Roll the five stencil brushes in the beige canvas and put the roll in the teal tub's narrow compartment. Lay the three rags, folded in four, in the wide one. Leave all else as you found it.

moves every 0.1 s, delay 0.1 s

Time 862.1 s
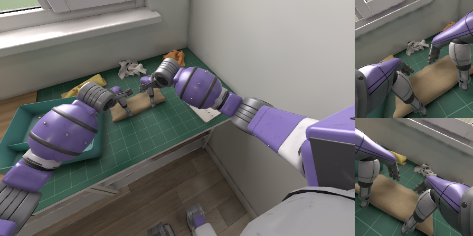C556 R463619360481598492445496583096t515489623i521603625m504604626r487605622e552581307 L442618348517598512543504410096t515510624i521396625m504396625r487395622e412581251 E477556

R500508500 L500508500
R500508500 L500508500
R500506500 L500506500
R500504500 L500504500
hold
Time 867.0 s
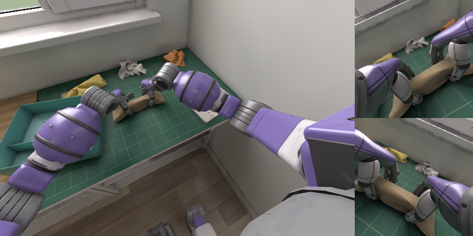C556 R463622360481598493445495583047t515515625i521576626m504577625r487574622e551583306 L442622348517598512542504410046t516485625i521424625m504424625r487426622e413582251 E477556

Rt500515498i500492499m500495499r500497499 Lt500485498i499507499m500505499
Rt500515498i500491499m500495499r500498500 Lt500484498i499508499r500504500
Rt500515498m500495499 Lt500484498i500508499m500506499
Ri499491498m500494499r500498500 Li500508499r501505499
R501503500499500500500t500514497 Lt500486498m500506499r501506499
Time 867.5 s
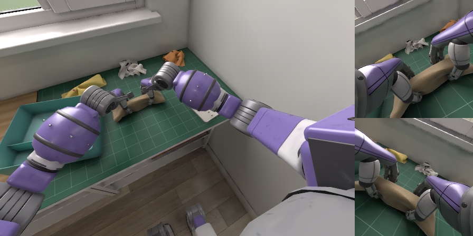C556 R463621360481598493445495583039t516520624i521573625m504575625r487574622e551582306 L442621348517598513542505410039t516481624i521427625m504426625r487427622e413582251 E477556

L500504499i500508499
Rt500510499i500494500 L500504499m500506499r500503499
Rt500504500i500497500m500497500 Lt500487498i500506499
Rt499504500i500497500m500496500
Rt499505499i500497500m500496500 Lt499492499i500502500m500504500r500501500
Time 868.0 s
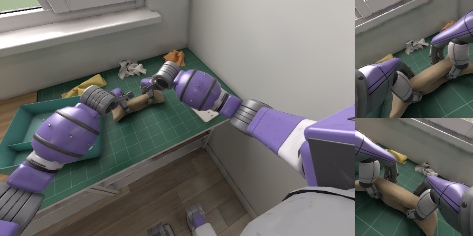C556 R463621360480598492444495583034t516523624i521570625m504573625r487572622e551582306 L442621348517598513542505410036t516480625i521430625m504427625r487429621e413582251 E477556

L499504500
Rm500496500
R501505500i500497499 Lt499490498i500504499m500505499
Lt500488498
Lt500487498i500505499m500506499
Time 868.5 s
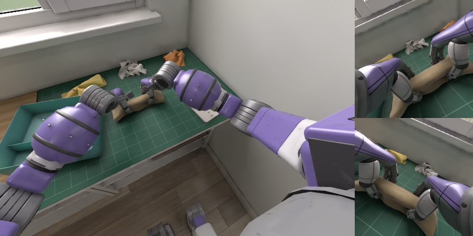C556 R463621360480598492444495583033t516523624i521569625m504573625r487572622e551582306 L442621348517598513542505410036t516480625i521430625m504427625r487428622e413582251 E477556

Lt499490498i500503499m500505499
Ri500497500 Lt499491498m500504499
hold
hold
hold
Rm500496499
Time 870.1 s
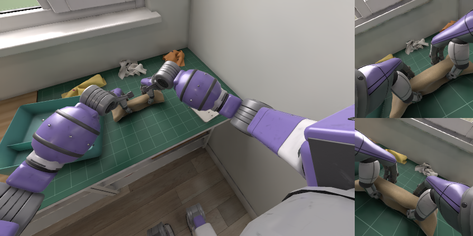C556 R463621360480598492444495583033t516523624i521568625m504572625r487572622e551582306 L442621348517598513542505410036t516480625i521431625m504428625r487428622e413582251 E477556

Lt500488498i500504499
Lt500486497m500506499r500502500
Lt499491499i500502500m500504500r500501500
hold
hold
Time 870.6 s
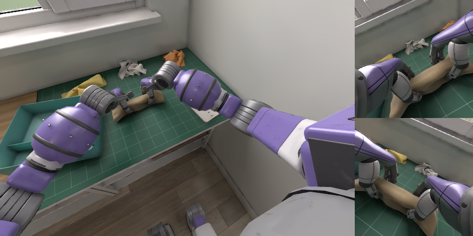C556 R463621360480598492444495583033t516523624i521568625m504572625r487571622e551582306 L442621348517598513542505410036t516480624i521431625m504427626r487428622e413582251 E477556

hold
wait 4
R500504500 L499504500
R500503500 L499503500
R501501500t500506499 L499501500t500490498m500505499
R501499500t500507499i500497499m500496500r500499500 L499498500t500488498i500504500r500502500
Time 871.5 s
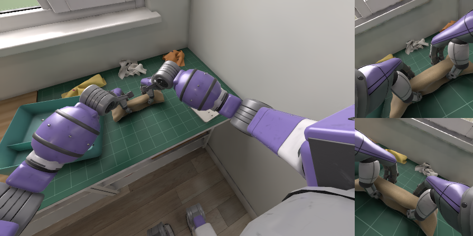C556 R463620360480598492444495583032t516523624i521568625m504572625r487571622e551582306 L442621348517598513542505410036t516480625i521431625m504428626r487428622e413582251 E477556

R500497501t500508499i500496499m500495500 L499497500t500487498m500506499
R500496501t500508498i500496499m500495499r500499500 L499496500t500487498i499504499
R500495500t500508498i500495499m500495499r500498500 L500495500t500488498i499505499m500506499r500502499
R500494500t500508498i500495499m500496499 L500495501t500496499i500502499m500504499r500501500
R500494500t500507499m500497500r500498500 L500494501t500497500i500502500m500503500
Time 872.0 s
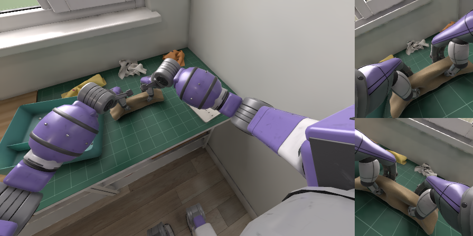C556 R463618360481598492445496583018t516532622i521563624m504566624r487569622e552582306 L442618348517598512543504410018t516468623i520436624m504434625r487431621e412581251 E477556

R500494500t500507499i500495500m500497500r500498500 L500494500t500497500i500503500m500503500
R500494500t500507498i500494499m500496499 L500494500t500496499r500501500e496496501
R500494500t500508498i499493498m500496499r500498499 L500494500t500493498i500505499m500504499r500502500
R500494500t500508498i499492498m500496499r500498499 L500494500t500492498i500506499m500504499
R500494500 L500495500t501491497i500507498m500504499r500502500
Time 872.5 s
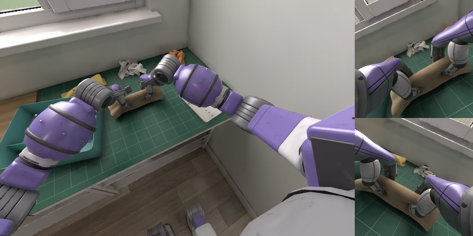C556 R463615360481598492445496583010t516537622i521561624m504562624r487567621e552581307 L442615348517598512543504410014t516466623i521437625m504437625r487432622e411579252 E477556

R500494500t501508498i500492498m500496500e502495503 L500495500t501490497i500507498m500504499r500502499
R500495500t501509497i500491497m500496499 L500494500t501489497i500508498m500504499r500502499
R500495500 L500494500t501488496
R500495500t501510497m500496499 L500495500t501487496i500509497m500505498
R500494500 L500494500
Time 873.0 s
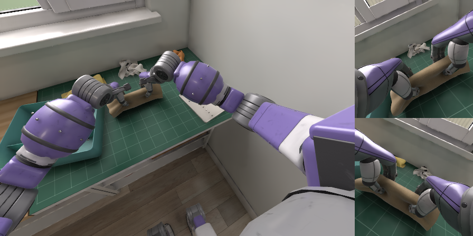C556 R463613360480598492445496583009t516537622i521561625m504561624r487566621e552579308 L442613348517598512543504410012t516466623i521438625m504438625r487435621e411579253 E477556

R500494500 L500494500
R500495500 L500495500
R500494500i500490498 L500495500
R500494500 L500494500
R500494500i500490497 L500494500
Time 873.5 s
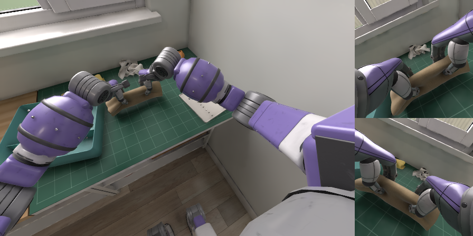C556 R463609360480598492445496583009t516536622i521561625m504560625r487566621e552578309 L442610348517598512543504410012t516466623i521438625m504439625r487435621e411578253 E477556

R500496500t501511496m500495498 L500495500
R500497500 L500497500
Ri499490497
hold
hold
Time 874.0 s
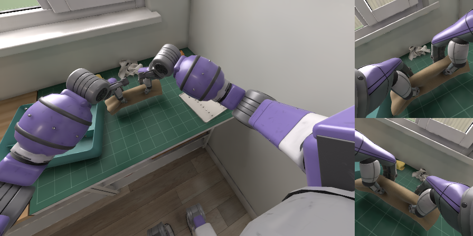C556 R463608360480598492445496583009t516536622i521560625m504560625r487566621e552578310 L442608348517598512543504410012t516466623i521438625m504439625r487435621e410577254 E477556

hold
hold
hold
hold
L500499500
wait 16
R500497499 L500497499
R500494498500501500500 L500495498
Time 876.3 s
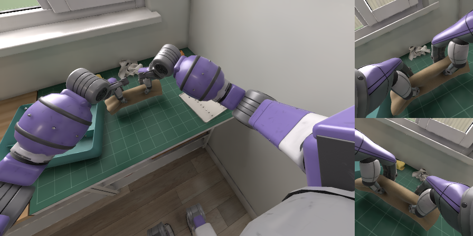C556 R463608360480598492445496583009t516536622i521560625m504560625r487566621e552578310 L442608348517598512543504410012t516466623i521438625m504439625r487435621e410577254 E477556

R501491497 L500491498500501500500
R501489496499502499500 L500488498500502499500
R501487497 L500486498
R500486496499502499500 L500486497499502500500
R501486496 L500486497499502500500
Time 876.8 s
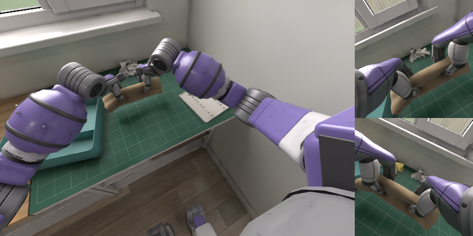C556 R464603358481598492447497585009t516536622i521560625m504560625r487566621e552577310 L442603347518598512541504409012t516466623i521438625m504439624r487435621e409576254 E477556

R501487496499501500500 L500487498
R500489495499501500500 L499489497499502499500
R499489494499502500500 L498489496
R498490492499502499500 L497490494499502500500
R497491491499503499500 L496492492499503500500
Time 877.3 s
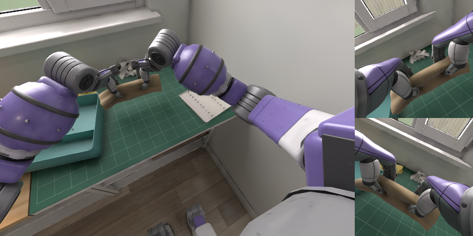C556 R464596356481598491449498586009t516536622i521560626m504560625r487566621e551575312 L442596345519598510538502408012t516466623i521438625m504439624r487435621e407573254 E477556

R496494489499503499500 L494493491499503499500
R494496487499503500500 L493496490499503499500e489495492
R493498485499504500500 L492497489499504499500
R493499484498504499500 L491498488499504500500
R492499484498504499500 L491499487498504500500
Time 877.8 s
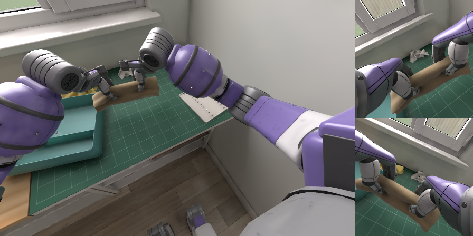C556 R461594349481598490455500589008t516536622i521560625m504559625r487566621e549576311 L439594340520598507532500405011t516465623i522438625m504439624r487435621e403571251 E477556

R492498484498503499500 L491499486498504499500
R492499483499504499500 L491499486498504499500
R492499483499504500500 L491499487499504499500
R492500483498504500500 L491499487499504499500
R492499484498503499500 L491499487498504499500
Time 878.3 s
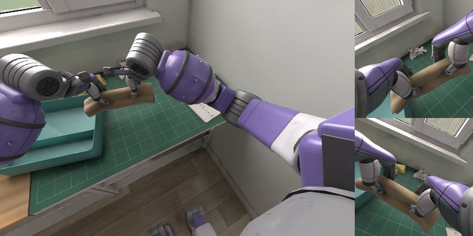C556 R457593340481598489461503592008t516536622i521560625m504559625r487566621e543578310 L434593333521598503525497403011t516465623i522438625m504439624r487435621e398570245 E477556

R492499484498503499500 L491499487498504500500
R492499484499504499500 L491499487498504500500
R493500484499504499500e490501498 L491499487499504499500
R493499484499503500500e490500499 L491499488499504499500
R494499487499503500500 L493500490
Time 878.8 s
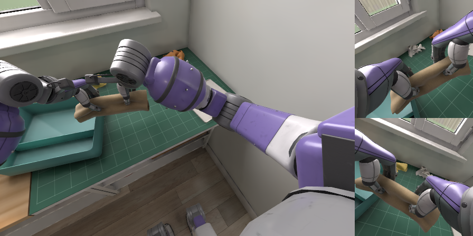C556 R453593332482598488468506594008t516537622i521560625m504559625r487566621e537579309 L429593326522597499518494402011t516465623i522438625m504440624r487435621e393568238 E477556

R496500491499502499500 L495500493499502500500
R498499495499501500500 L497499496
hold
R500500500
hold
hold
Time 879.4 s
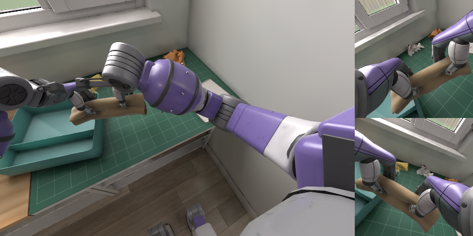C556 R451593328481597487470507595008t516537622i521560625m504559625r487566621e535580308 L428593323522597497516493402011t516465623i522438625m504439624r487435621e391567235 E477556

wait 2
E509499
E533496
E567492
E601487
E625484
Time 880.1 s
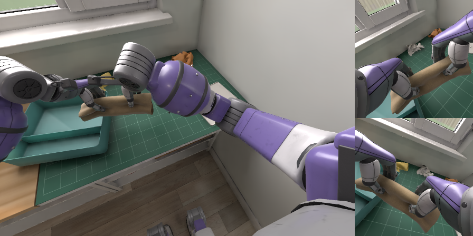C556 R461590328481597488475507597008t516537622i521560625m504559625r487566621e543577303 L437590324522597496510493401011t516465623i522438625m504439624r487435621e396564238 E483556

E635483
E630484
E609487
E575491
hold
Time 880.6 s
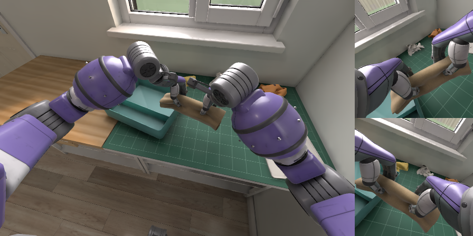C550 R524591335477597502538507592008t516537622i521560625m504559625r487566621e575578266 L502591346515597483449493414011t516465623i522438625m504439624r487435621e418566301 E520551

hold
hold
hold
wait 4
B500501500
B500503500
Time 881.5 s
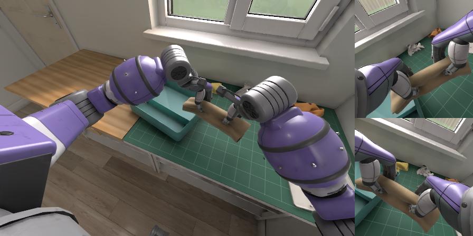C550 R544592326478597506554507584008t516537622i521560625m504559625r487566621e582579248 L525592340512597481434493425011t516465623i522438625m504439624r487435621e434567312 E528550

B500505500
B500506500
B499507500
B499508500
B499509500
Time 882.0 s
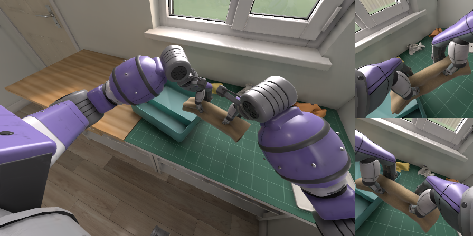C550 R542595327478597506556507583008t516537622i521560625m504559625r487566621e577582249 L523596342511597481433493426011t516465623i522438625m504439624r487435621e431570316 E528550

B499510500
B499510500
B499511500
B499511500
B499511500
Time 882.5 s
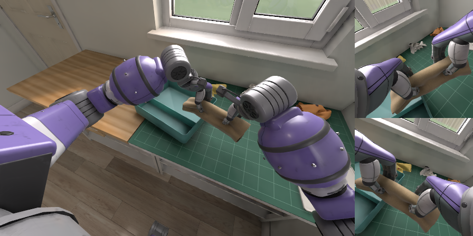C550 R541593326478597506556507583008t516537622i521560625m504559625r487566621e577580248 L522594341511597481433493426011t516465623i522438625m504439624r487435621e430568314 E528550

B500510500
B500510500
B499509500
B499509500
B499507500
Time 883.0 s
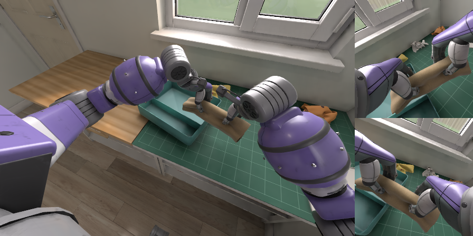C550 R542594325478597506555507583008t516537622i521560625m504559625r487566621e578581247 L523594340511597481433493426011t516465623i522438625m504439624r487435621e432569313 E528550

B500506500
B500505500
B500504500
hold
hold
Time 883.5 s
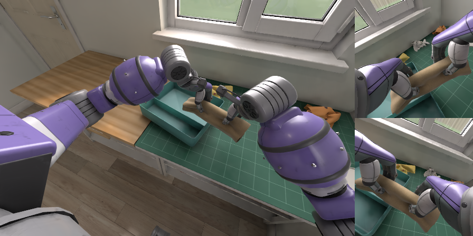C550 R544591325478597506555507583008t516537622i521560625m504559625r487566621e581578247 L525591340512597481434493425011t516465623i522438625m504439624r487435621e434566312 E528550

B500501500
B500503500
B499504500
B499505500
B499507500
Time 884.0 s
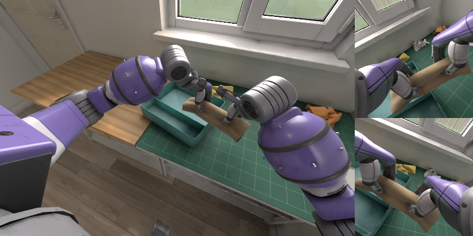C550 R544591325478597506555507583008t516537622i521560625m504559625r487566621e581578247 L525591340512597481434493425011t516465623i522438625m504439624r487435621e434566312 E528550

B500508500
B500509500
B499509500
B499510500
B499510500
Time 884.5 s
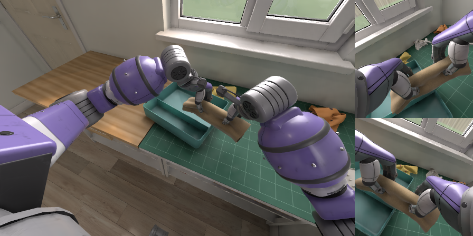C550 R544596326478597506555507583008t516537622i521560625m504559625r487566621e580583248 L525596341511597481433493426011t516465623i522438625m504439624r487435621e433570313 E528550

B499511500
B499511500
B499511500
B499510500
B499509500
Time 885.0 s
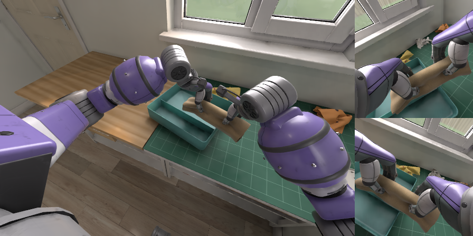C550 R544590328478597506554507584008t516537622i521560625m504559625r487566621e581577251 L525590343512597481434493425011t516465623i522438625m504439624r487435621e434565315 E528550

B500508500
B500507500
B499507500
B499505500
B500504500
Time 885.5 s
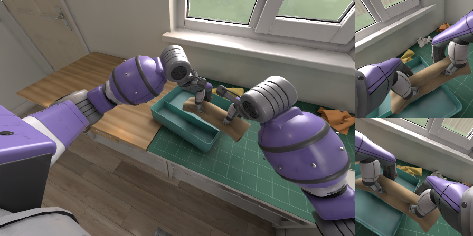C550 R542594324478597506555507583008t516537622i521560625m504559625r487566621e579581246 L523594339511597481434493425011t516465623i522438625m504439624r487435621e432569311 E528550

hold
hold
B500501500
B499503500
B499504500
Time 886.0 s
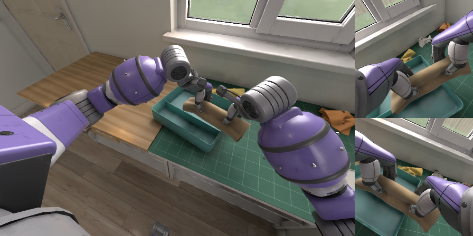C550 R542594324478597506555507583008t516537622i521560625m504559625r487566621e579581246 L523594339511597481434493425011t516465623i522438625m504439624r487435621e432569311 E528550

B499505500
B500507500
B500508500
B499509500
B499510500
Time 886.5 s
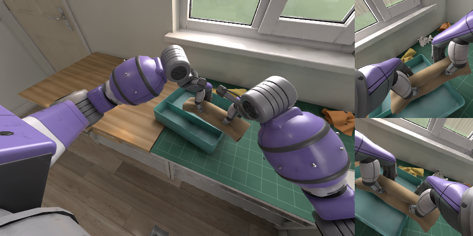C550 R543594328478597506554507584008t516537622i521560625m504559625r487566621e580581251 L523594343512597481434493425011t516465623i522438625m504439624r487435621e432568315 E528550

B499510500
B499510500
B499511500
B499511500
B499510500
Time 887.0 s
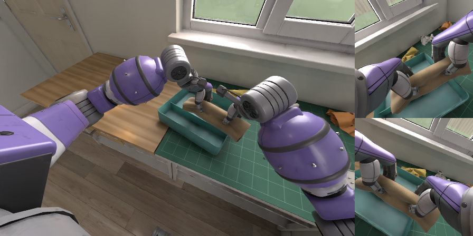C550 R543596323478597506555507583008t516537622i521560625m504559625r487566621e579582245 L524596338511597481433493426011t516465623i522438625m504439624r487435621e433570311 E528550

B499510500
B500510500
B500509500
B499507501
B499506501
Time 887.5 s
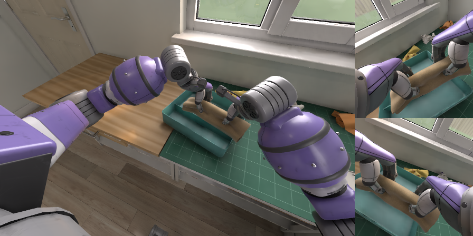C550 R539594327478597506555507583008t516537622i521560625m504559625r487566621e576581249 L520594342512597481434493426011t516465623i522438625m504439624r487435621e429569314 E528550

B500505500
B500504499
hold
hold
B500501500
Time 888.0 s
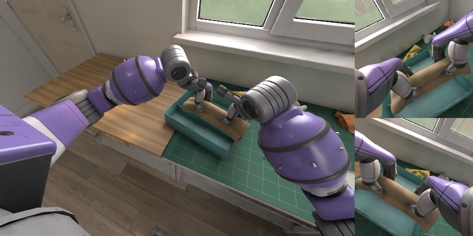C550 R545595323478597506555507583008t516537622i521560625m504559625r487566621e582582245 L526596338511597481433493426011t516465623i522438625m504439624r487435621e435570311 E528550

B500503500
B499505500
B499507501
B499508501
B500509500
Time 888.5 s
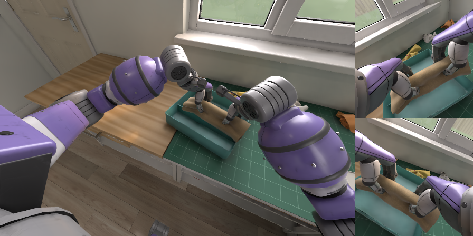C550 R545595323478597506555507583008t516537622i521560625m504559625r487566621e581582245 L526595338511597481433493426011t516465623i522438625m504439624r487435621e434570311 E528550

B500509499
B499510500
B499511500
B499511500
B499510500
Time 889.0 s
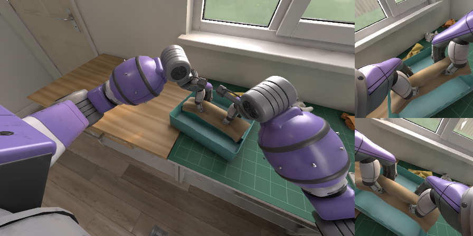C550 R539593327478597506555507583008t516537622i521560625m504559625r487566621e575580249 L520593342511597481433493426011t516465623i522438625m504439624r487435621e428568315 E528550

B499509500
B499508500
B500506500
B500505500
hold
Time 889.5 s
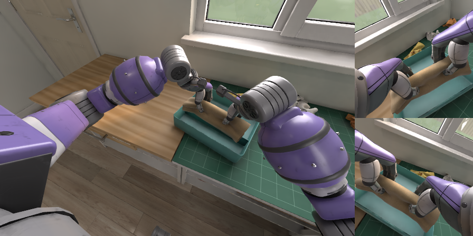C551 R543595325478597506555507583008t516537622i521560625m504559625r487566621e580582248 L524595340512597481433493426011t516465623i522438625m504439624r487435621e433570313 E528550

hold
hold
hold
hold
hold
